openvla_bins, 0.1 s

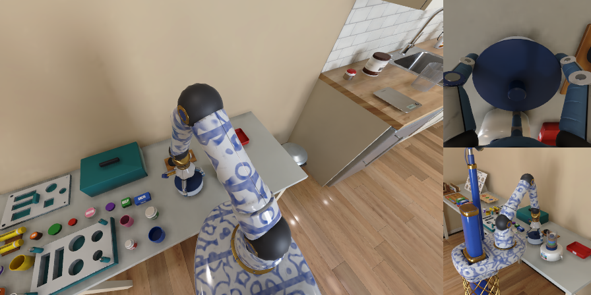R -165 163 848, 0 61 79, 8 -79 61, 134, tips 0 -75 147, 65 36 147, -66 37 147. Base. Head -17 53. Camera 829, 0 -61 -80

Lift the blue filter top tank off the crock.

128 128 128 128 128 128 255 128 124 128 132 131 128 124 131 128 128 128 128 128 128
